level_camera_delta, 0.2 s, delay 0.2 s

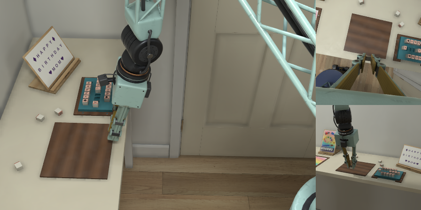R -122 959 868, -26 97 -1, -4 0 100, 21. Base. Camera 1035, 1 70 71, 100 -1 0

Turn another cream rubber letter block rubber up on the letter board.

R498433499500500499492 B500500500
